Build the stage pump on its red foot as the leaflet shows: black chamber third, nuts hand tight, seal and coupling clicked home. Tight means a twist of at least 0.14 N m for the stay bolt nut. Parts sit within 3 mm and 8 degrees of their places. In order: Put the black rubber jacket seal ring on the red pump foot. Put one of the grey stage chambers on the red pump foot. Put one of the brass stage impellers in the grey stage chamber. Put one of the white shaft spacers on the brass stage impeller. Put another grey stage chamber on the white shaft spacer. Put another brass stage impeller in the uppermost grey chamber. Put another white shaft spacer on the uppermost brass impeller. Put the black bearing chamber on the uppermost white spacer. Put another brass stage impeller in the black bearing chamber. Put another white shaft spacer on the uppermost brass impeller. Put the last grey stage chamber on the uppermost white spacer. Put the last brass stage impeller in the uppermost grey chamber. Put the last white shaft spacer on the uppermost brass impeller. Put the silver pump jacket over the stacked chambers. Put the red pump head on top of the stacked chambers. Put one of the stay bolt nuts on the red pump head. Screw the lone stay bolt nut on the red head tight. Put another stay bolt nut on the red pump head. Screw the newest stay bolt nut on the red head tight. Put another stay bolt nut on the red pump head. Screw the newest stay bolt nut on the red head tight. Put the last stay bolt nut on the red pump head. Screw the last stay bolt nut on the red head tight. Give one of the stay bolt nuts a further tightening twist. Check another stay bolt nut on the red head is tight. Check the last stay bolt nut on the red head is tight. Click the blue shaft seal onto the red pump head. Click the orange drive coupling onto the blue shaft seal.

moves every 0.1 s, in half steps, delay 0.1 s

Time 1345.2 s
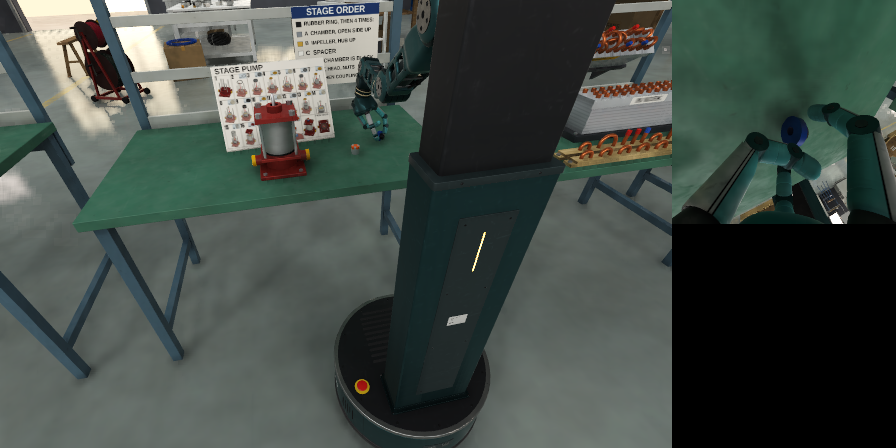C537 R538628563537590477577456453057t500529606i535520652m465520653e541566503

Ri496497502m505497502
hold
Ri495497501m506497500
Ri493496500m508496499
Ri493496499m508495499
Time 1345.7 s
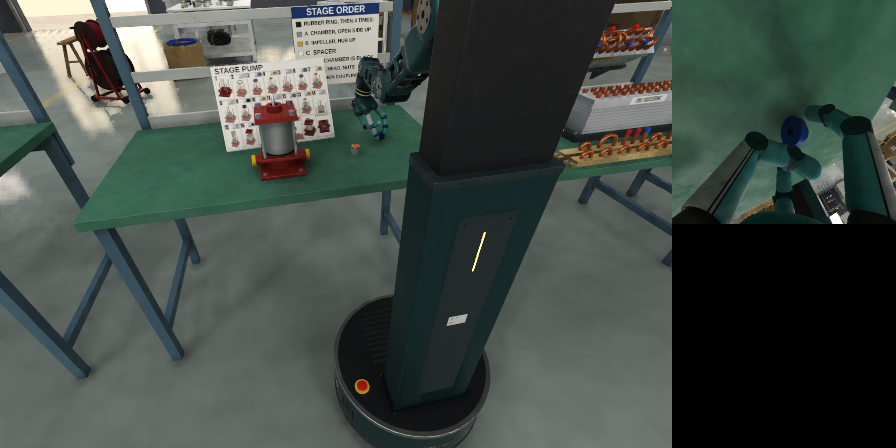C537 R538628563537590477577456453050t500529606i531518654m470517654e541566503

Ri493496499m507496499
Ri493496499m507496499
Ri493496499m507496499
Rm508496499
Rm509495498
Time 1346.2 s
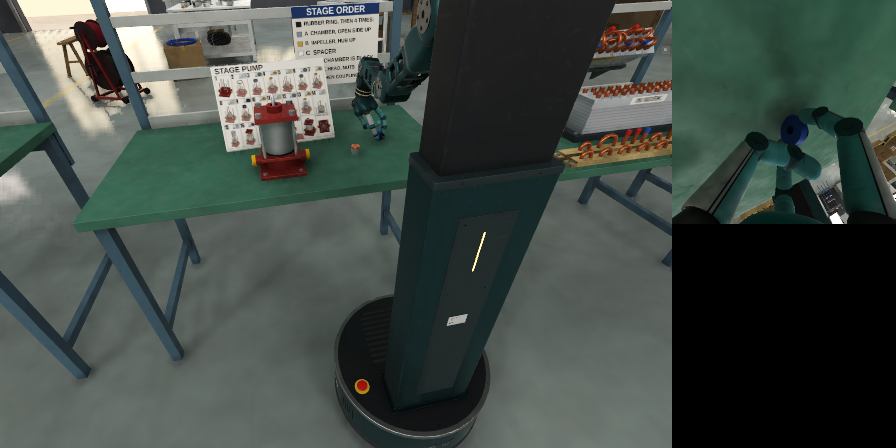C537 R538628563537590477577456453041t500529606i525515654m476514654e541566503

Rm511494496
hold
hold
R500494500
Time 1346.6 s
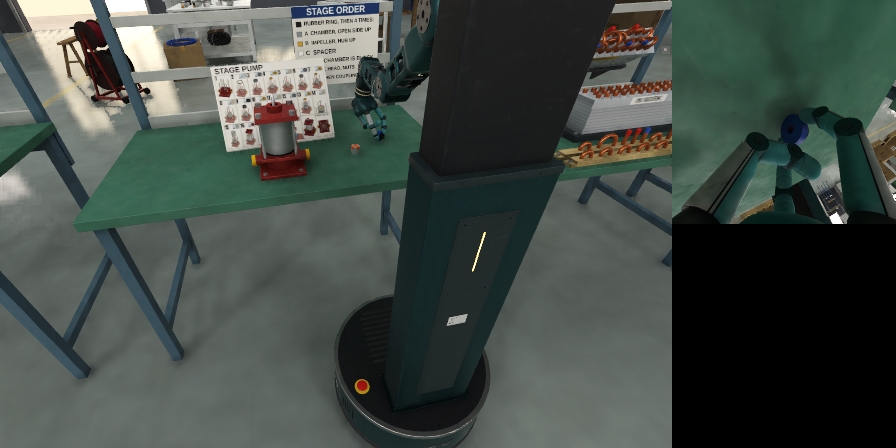C537 R538628562537590477577456453040t500529606i526515655m477513654e541566503

R500486500502500502500
R502482500504500509500
R502484498509500516500
R505488497514500525500
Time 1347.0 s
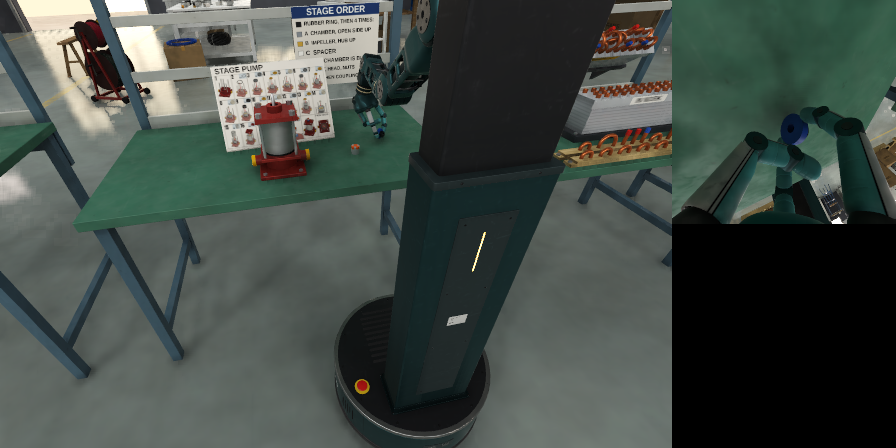C537 R538625563534592479578461452040t500529606i527515655m478513654e542567501

R505492497519500530500
R506494499520500532500
R505494497520500534500
R505494497518500534500
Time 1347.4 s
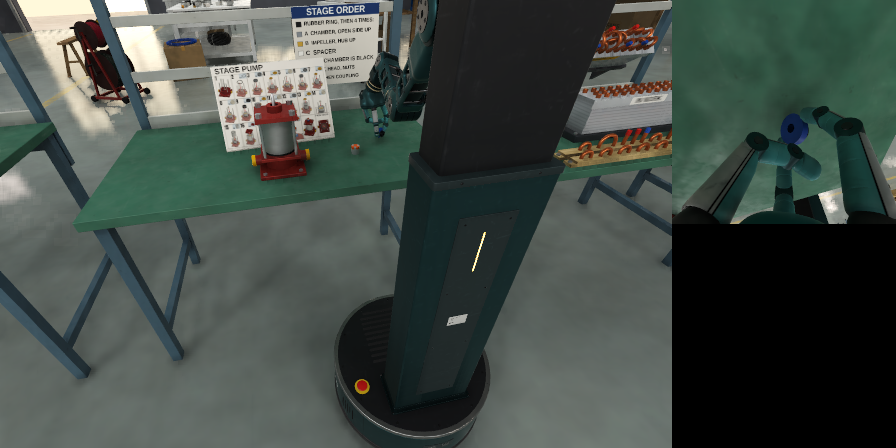C537 R538624563513599493584485448040t500529606i527515655m478513654e549577494

R507496497518500534500
R507496497520500534500
R507496495520500534500
R507498495520500534500
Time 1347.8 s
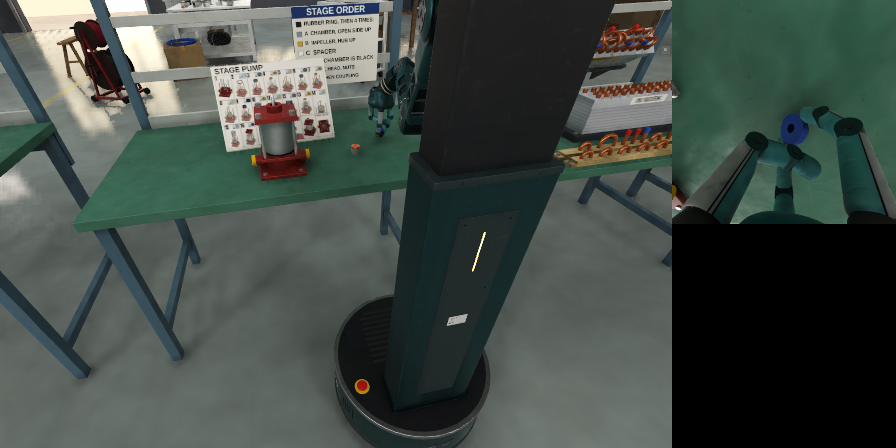C537 R538623562488599508584514448040t500529606i527515655m478513654e556584486

R507498497520500534500
R507498497520500534500
R507500495518500532500
R507500495518500532500
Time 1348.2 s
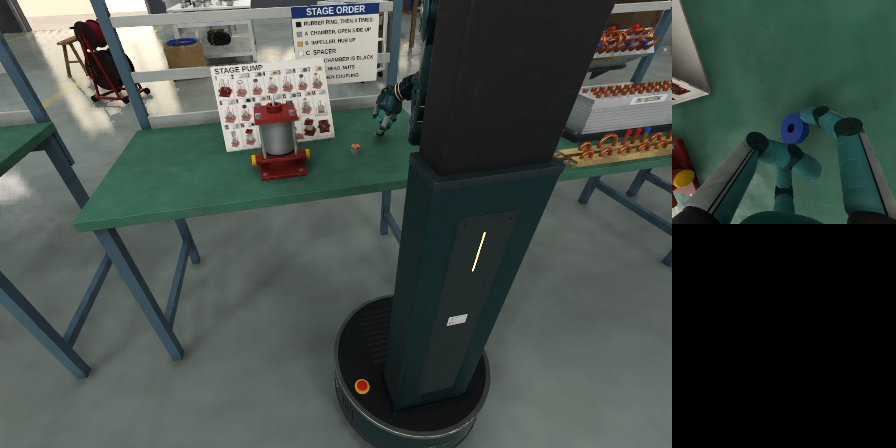C537 R539622562464591522577542453040t500529606i527515655m478513654e561589478

R507500495520500534500
R507502495520500534500
R507504497520500534500
R507506497520500534500
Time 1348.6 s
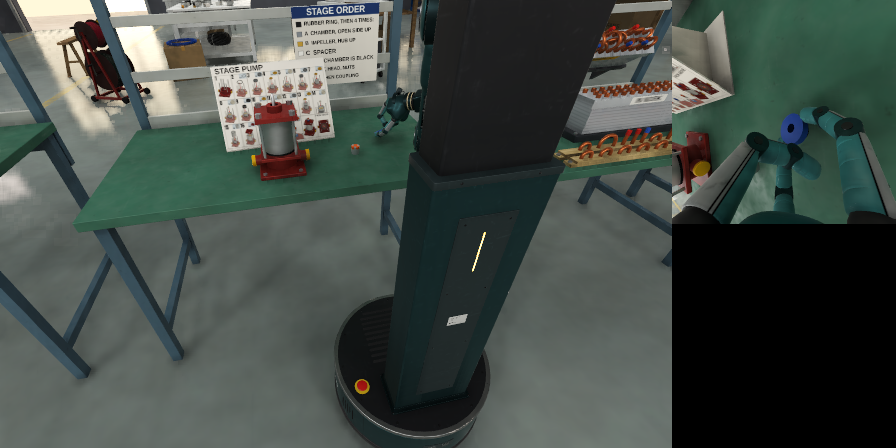C537 R540622561444575534564566461040t500529606i527515655m478513654e564592472

R505506495520500534500
R505506495518500532500
R507506497517500530500
R504508499512500521500
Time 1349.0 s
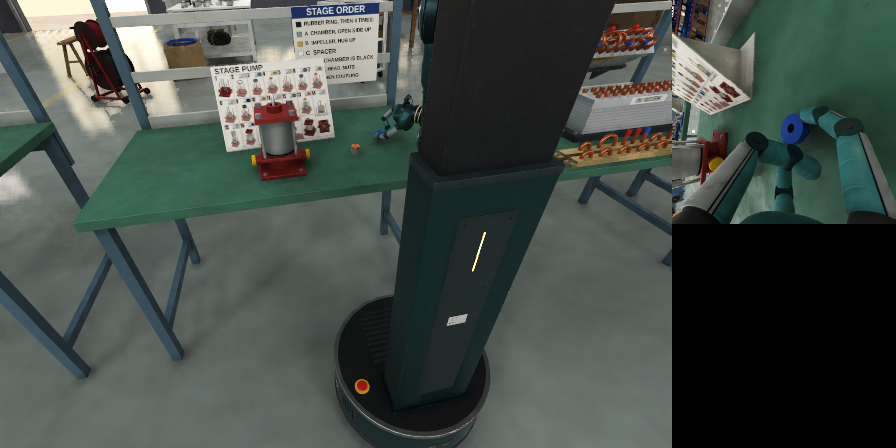C537 R541622561428554544546584471040t500529606i527515655m478513654e567592470

R502512500506500509500
R500512500
R498510498
R498504498500500500500
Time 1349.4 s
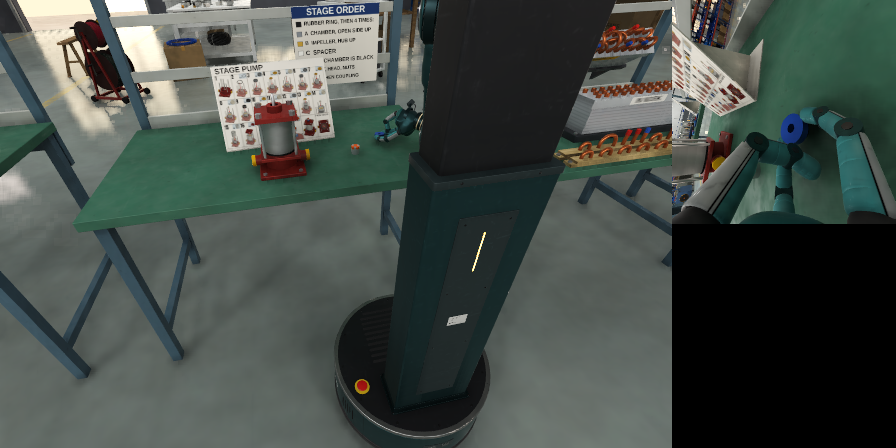C537 R541624561425547546540588475040t500529606i527515655m478513654e568591472

hold
R500500500
hold
Ri507504500m494504500
Rm495503499
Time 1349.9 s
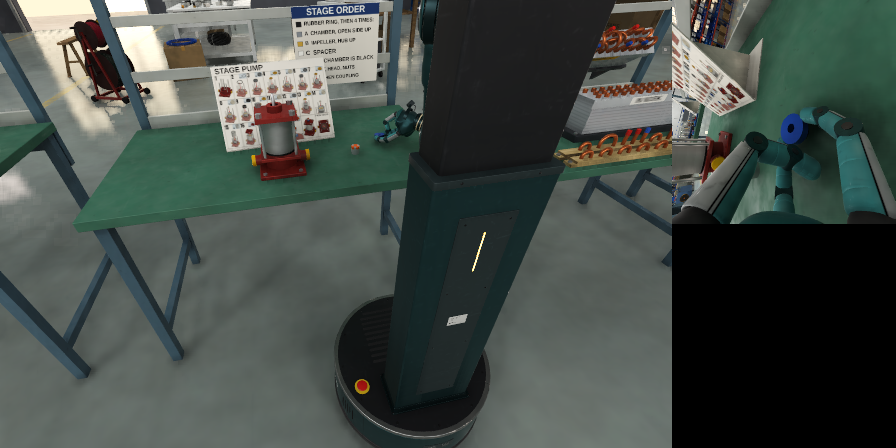C537 R541625561425547546540588475041t500529606i527516655m478513654e568591472

Ri507504500m495503499
Ri505503500m493504500
Ri502501499m493504500
Ri501500498m493504500
